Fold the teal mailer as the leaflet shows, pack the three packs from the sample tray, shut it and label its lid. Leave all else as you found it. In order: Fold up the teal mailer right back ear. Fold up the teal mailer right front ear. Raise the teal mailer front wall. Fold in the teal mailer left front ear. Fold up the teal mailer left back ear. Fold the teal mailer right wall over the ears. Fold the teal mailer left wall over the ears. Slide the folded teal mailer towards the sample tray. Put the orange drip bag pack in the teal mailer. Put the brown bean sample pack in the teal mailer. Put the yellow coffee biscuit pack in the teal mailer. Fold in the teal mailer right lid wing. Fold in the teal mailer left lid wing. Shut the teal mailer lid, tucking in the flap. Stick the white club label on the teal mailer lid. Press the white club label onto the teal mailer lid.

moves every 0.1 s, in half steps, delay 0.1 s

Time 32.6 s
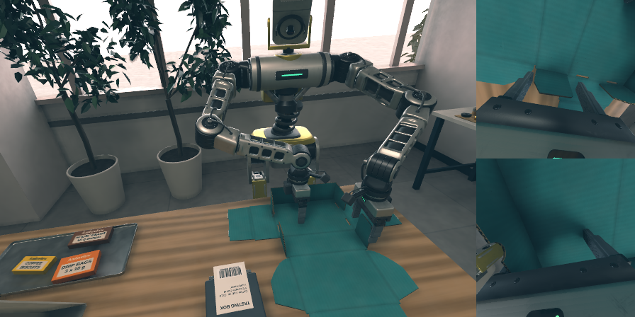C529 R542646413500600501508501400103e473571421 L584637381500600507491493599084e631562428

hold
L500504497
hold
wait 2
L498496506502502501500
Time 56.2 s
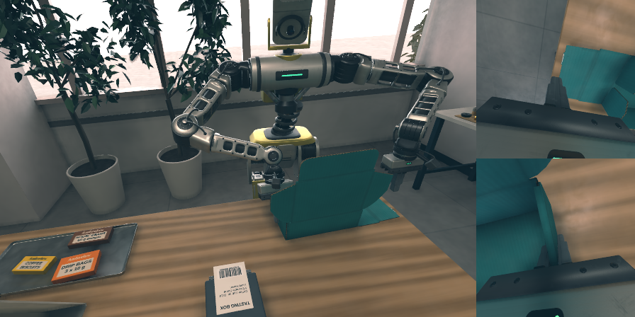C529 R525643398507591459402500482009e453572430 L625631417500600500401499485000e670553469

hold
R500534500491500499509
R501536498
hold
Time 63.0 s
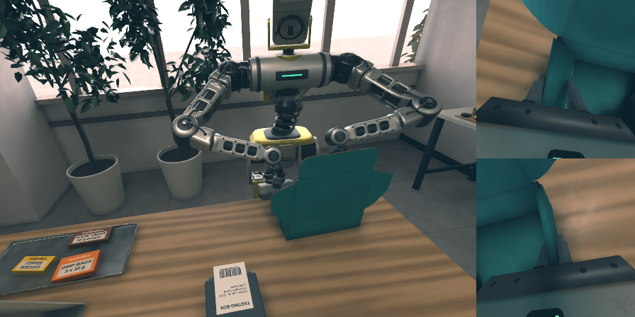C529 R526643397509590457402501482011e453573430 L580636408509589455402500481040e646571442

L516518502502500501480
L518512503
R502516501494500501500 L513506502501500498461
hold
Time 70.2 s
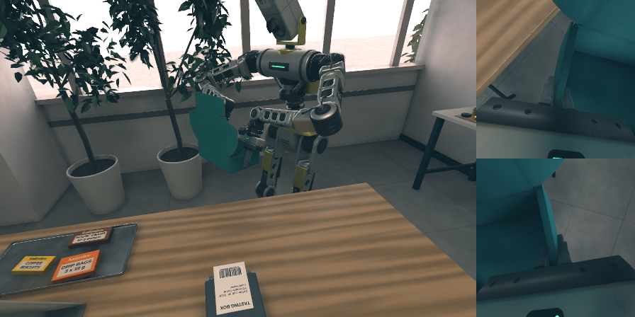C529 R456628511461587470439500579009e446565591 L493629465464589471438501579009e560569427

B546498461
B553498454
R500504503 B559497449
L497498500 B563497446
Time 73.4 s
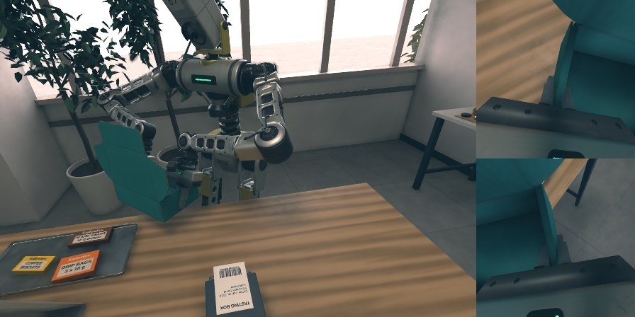C529 R397629429476587458413500549009e356565498 L448629400478589460413501549009e525569392

B516501577
B515501574
B515501571
L498498499496500505500 B514501566
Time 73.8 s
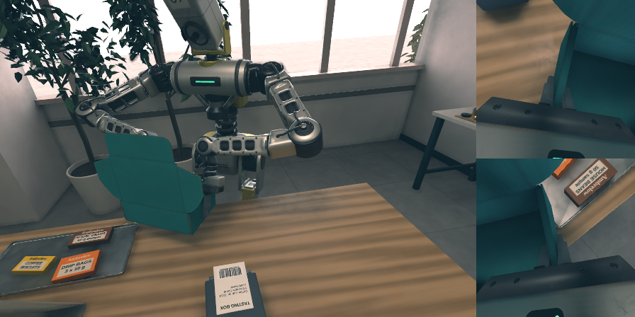C529 R410629408485587454405500530009e356565472 L466629391487589456405501530009e541569397

B513501561
L497496498 B512500555
B510500549
B509500542
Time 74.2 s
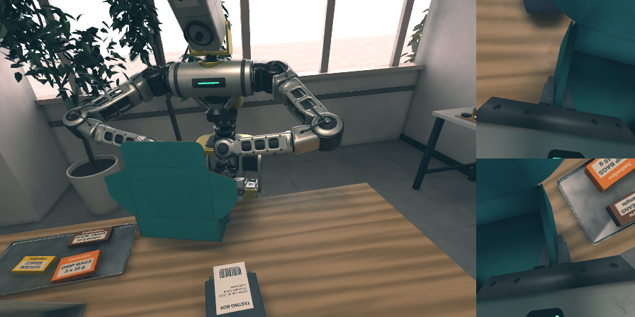C529 R426629392494588452401500513009e361565444 L484629385495589455401500513009e557569405

B507501535
B506500528
R498502503 B504500520
L496496499 B503500512
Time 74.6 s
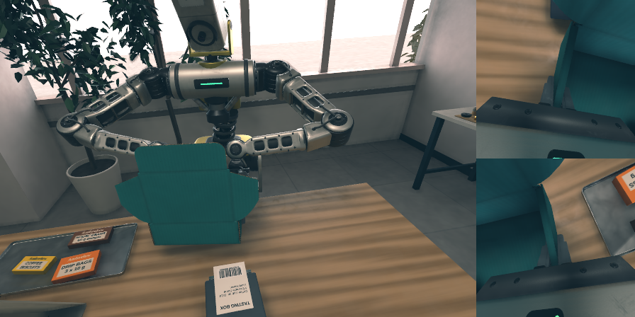C529 R436629384499588452400500502009e367565426 L494629383499589455400500502009e566569412

hold
L498498499494502505500
hold
hold
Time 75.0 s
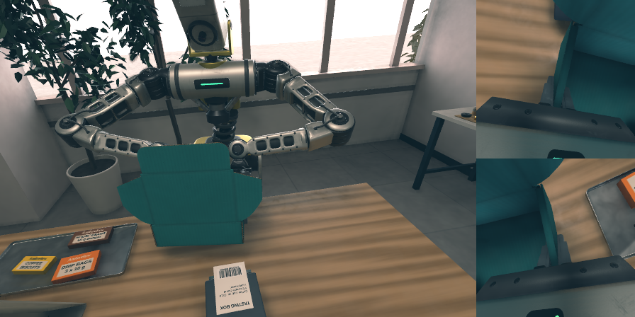C529 R436628384499588452400500502009e368565425 L495629383499589455400500501009e567569412

hold
R478520499503500500500 L478516499498500503500
R457540498507498500500 L457536498
R448548497 L447544498496498505500
R454546499 L452542497
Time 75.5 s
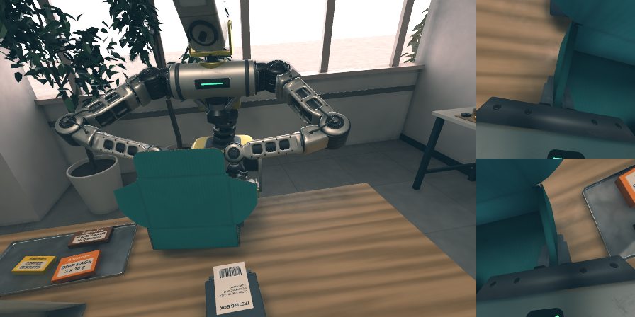C529 R430634383500588453400501501009e364565430 L489634383500590456400500501009e559574410

R472538502 L472534497495500504500
R492530501 L490524497
R499520502 L498516499
R500514503 L500510500
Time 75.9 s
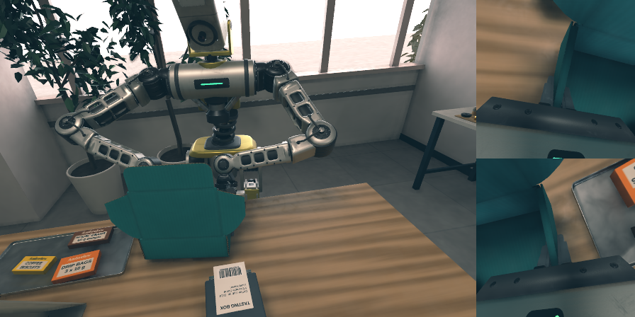C529 R426641383500588453400501501009e363567433 L484641383500590456400500501009e555577411

hold
hold
hold
R499508502503500500521 L498500496497502498521
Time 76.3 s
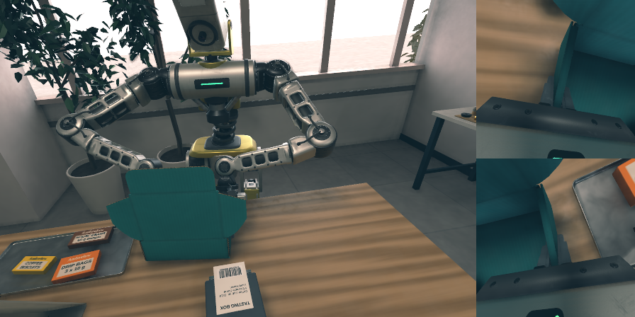C529 R426641383500588453400500501009e363567432 L484642383499590456400499500009e555577411

hold
L500500500496500499500
hold
R499484502 L502484504
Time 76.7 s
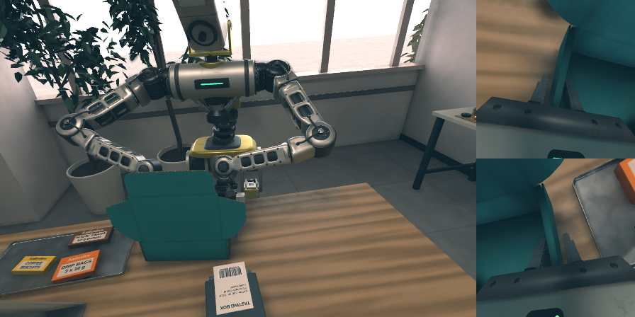C529 R426642383500589455400500501030e363567432 L484642382500589455400500501030e555577411

R499450504e490474500 L501452506e505476489
R501416508 L500420510e507464483
R501402516 L501404518e507460483
R498420516 L501422518
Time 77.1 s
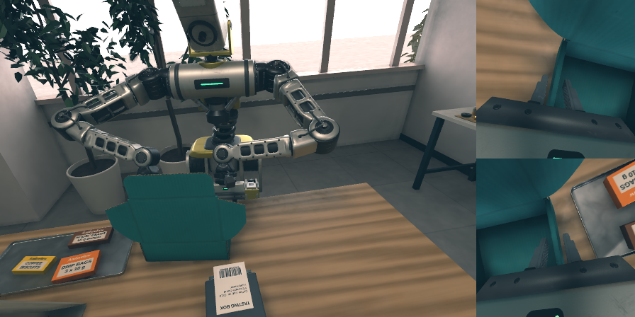C529 R426627386500589455400500501030e359560433 L484627385499589455400500501030e556571408

R500460507 L501462508
L500492500
hold
hold
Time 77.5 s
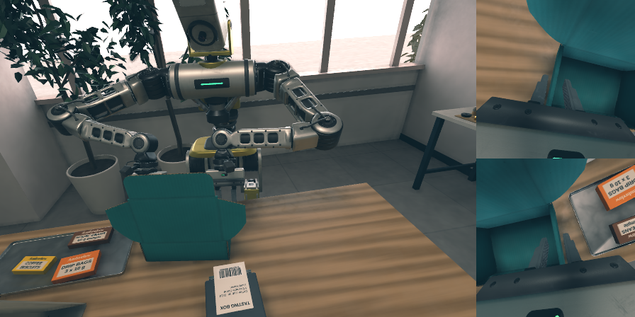C529 R425622387500589455400500501030e359558434 L484622386500589455400500501030e556569407

hold
hold
R499500502
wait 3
R472484484506470509540 L520486497492530507520
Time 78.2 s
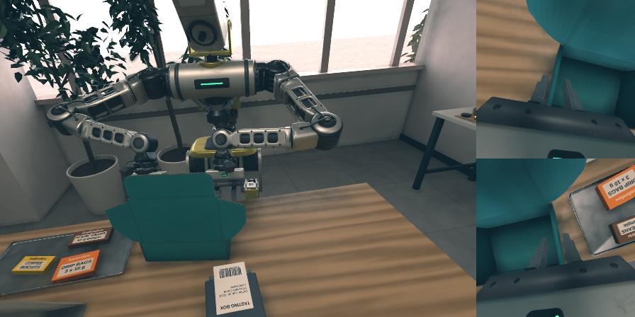C529 R425622387500589455400500501030e358558434 L484622386500589455400500501030e556569407

R445468470511438515540e467442538 L538470495483560513500
R436464466513426517540 L553462499479570515500
R435472467514426518534 L564466500479570515500
R435480467514426518500 L572472500481570516500
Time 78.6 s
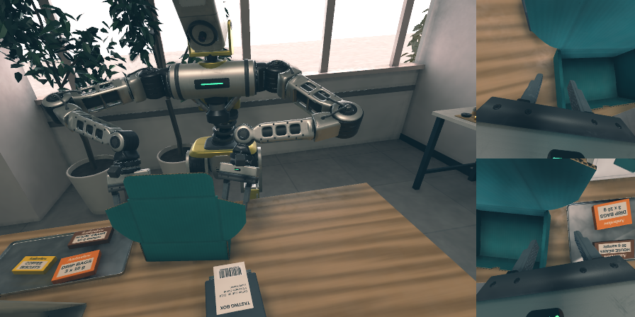C529 R414616381508593464409492458087e352547442 L493616386472582451409494542050e583559422

R447488471511438513500 L565478503485556511500
R460496481507454510500 L550484502489538509500e554448572
R465500484506462509500 L542492501492530507500
R467500484506464509500 L542494501492528507500
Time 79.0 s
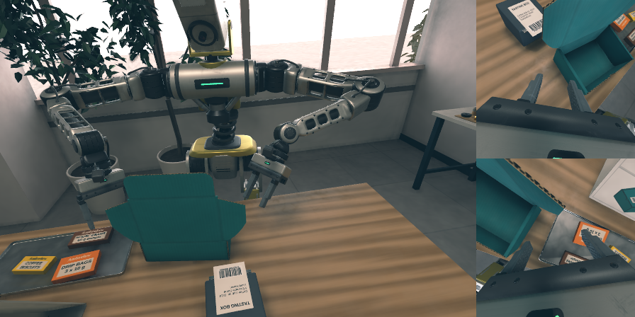C529 R404614376512596474433489427097e352545443 L505612386450575456429494570050e596550437

R469500485506466509500 L542494503494528505500
R469502485506466509500 L543492502492526504500
R467506484506466509500 L543494499492524504500
R467508484506466509500 L542496501494524505500
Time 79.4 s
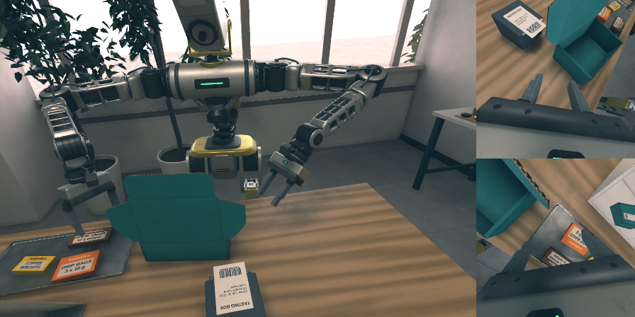C529 R396614372511598483458489410097e353545441 L515610387438570464447496585050e602544449

R468510486507464510500 L542496503494524505500
R468510486506464509500 L542496503494524505500
R465512484507464508500 L542496503494524505500
R446526473511446513500 L528496503495516504500
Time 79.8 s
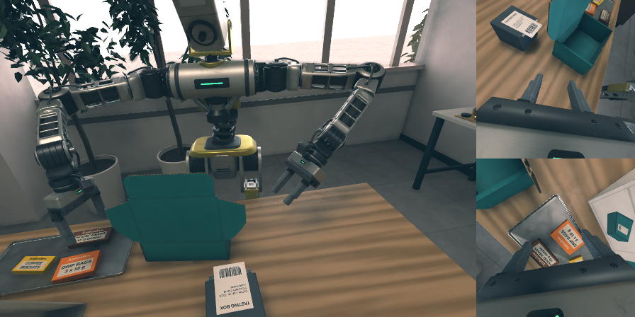C529 R390616369509599489481491402097e354545438 L524609387431566471460498592050e603544454

R425540463513424519500e531506451
R441532472511440515500
R475510490504474508500
hold
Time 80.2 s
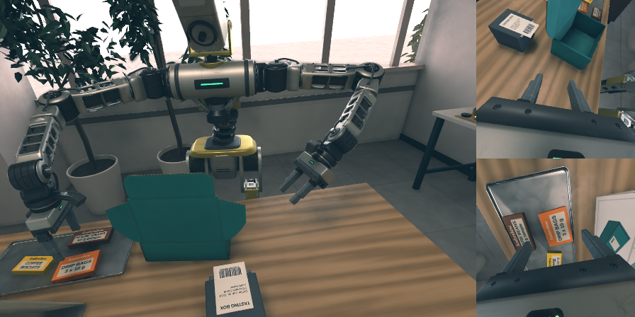C529 R377622363501600500526500403097e360547429 L527609387428564475467499594050e604545456

R500500500
hold
R498504499500500500494
R498530499
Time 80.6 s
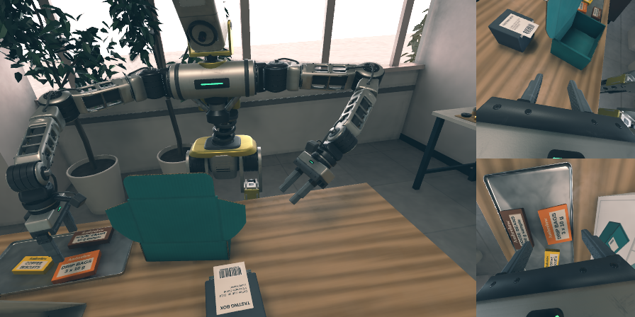C529 R377623363500600500527500404096e360547429 L527609387428564475467500594050e604545456

R498564499
R500580500
R500576500
R500558500
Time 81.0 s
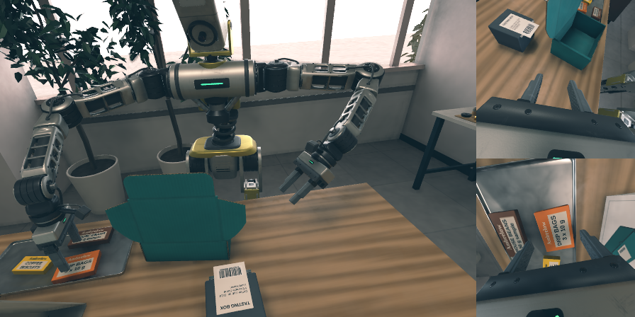C529 R377636363500600500527500404091e363553427 L527609387428565475467500594050e604545456

R500538500
R500520500
hold
hold
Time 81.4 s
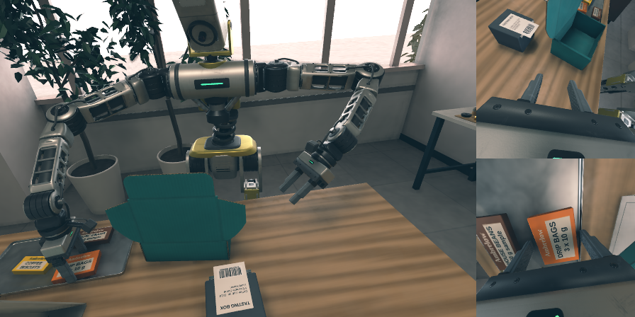C529 R377643363500600500527500404091e364556426 L527609387428564475467500594050e604545456

R500500500500500500479
hold
hold
hold
hold
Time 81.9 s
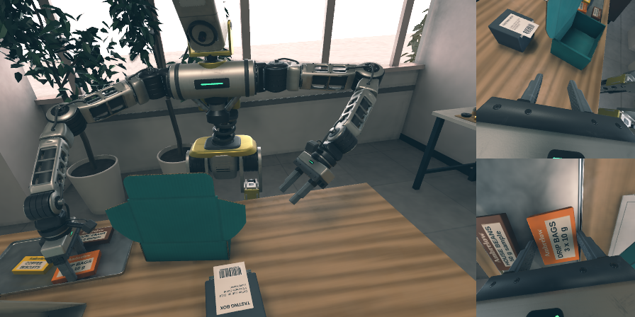C529 R377643363500600500527500404074e364556426 L527609387428564475467500594050e604545456

hold
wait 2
R500480500
R504456501
R518428506
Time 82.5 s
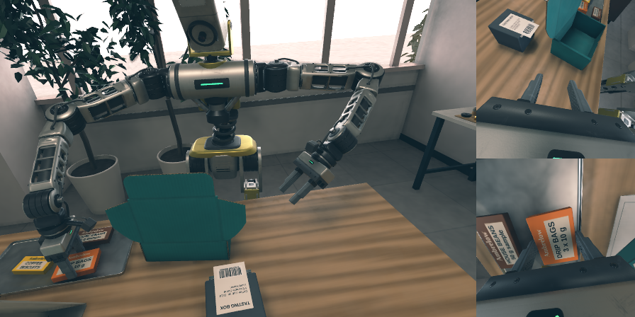C529 R377640363500600500527500404073e364555426 L527609387428564475467500594050e604545456

R534410518500502500500
R537408547500504500500
R536420576501508498500
R542432588501512498500
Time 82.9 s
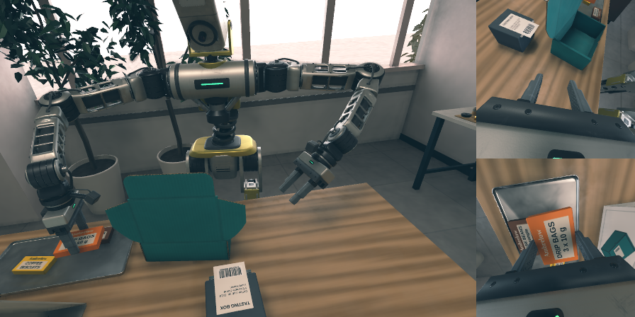C529 R384622370500600499525499403073e358547432 L527609387428564475467500594050e604545456

R556440586503512500500e474474546
R575450577503512500500e486476522
R591462566503514500500e502486501
R604480551501514498500
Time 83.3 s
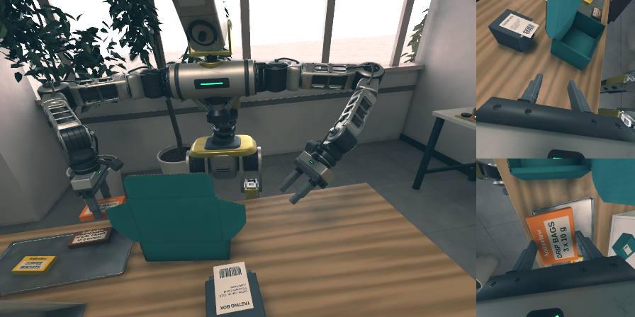C529 R397610387500600499516499401073e352542442 L527609387428564475467500594050e604545456

R615494536500512500500
R618510522502512501500
R619520510501510498500
R617528499501510498500
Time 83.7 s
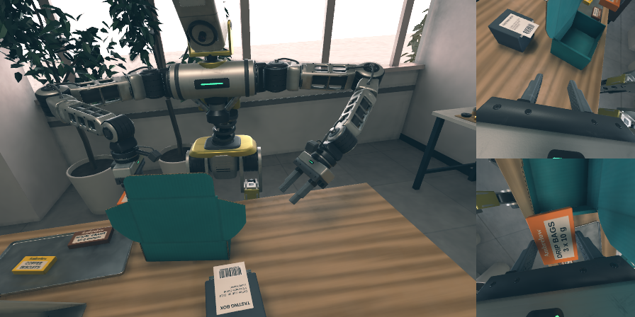C529 R422610394499600500506500400073e358542431 L527609387428565475467500594050e604545456

R616532490498510499500e584514415
R614538486498508499500
R603538484498506499500
R564524490501504498500
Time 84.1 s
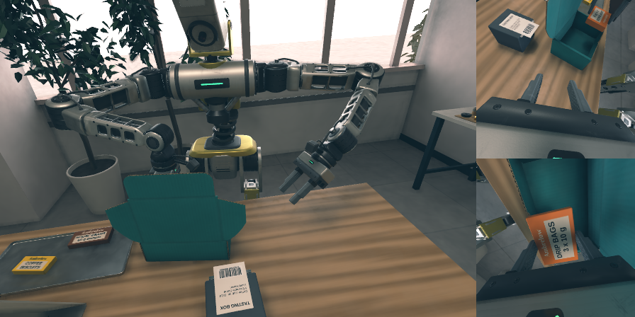C529 R449618392499600500499500400073e381548410 L527609387428565475467500594050e604545456

R522506496
hold
hold
hold
